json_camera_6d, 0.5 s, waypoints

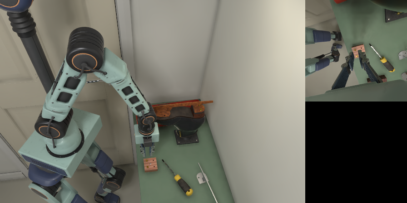R -23 227 1132, 1 65 76, 99 -10 8, 18. Base. Camera 1891, 0 -65 -76
{"arm": {"position": [-0.023, 0.227, 1.132], "rotation": [-0.127, -0.750, 0.649, 0.992, -0.102, 0.077], "gripper": 0.018}, "base": [0.000, 0.000, 0.000]}

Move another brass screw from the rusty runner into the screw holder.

{"arm": {"position": [0.014, 0.092, 1.007], "rotation": [-0.127, -0.751, 0.648, 0.992, -0.099, 0.080], "gripper": 0.018}, "base": [0.000, 0.000, 0.000]}
